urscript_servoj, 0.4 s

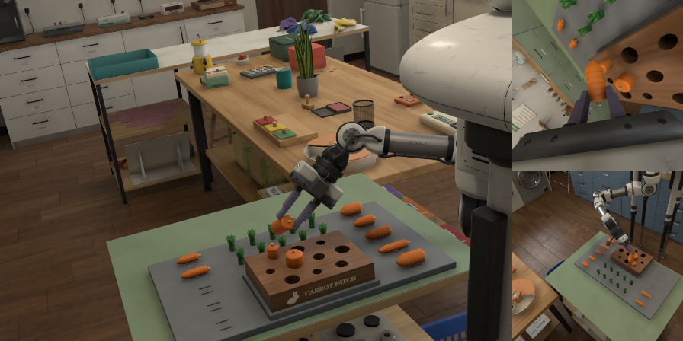R joints 66 78 -86 115 -72 59 72, 708 96 166, 13 72 -68, -43 -57 -70, 30. Torso joints 679. Base. Camera -287 671 784, 82 -42 -39, -50 -86 -12
servoj([1.1540, 1.3700, -1.4989, 2.0156, -1.2584, 1.0255, 1.2524])
rq_move(185)
set_torso([0.679])
set_base([0.000, 0.000, 0.0000])

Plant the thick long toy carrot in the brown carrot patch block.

servoj([1.4153, 1.3828, -1.5772, 2.0602, -1.0218, 1.0037, 1.8387])
rq_move(199)
set_base([0.000, 0.000, 0.0002])
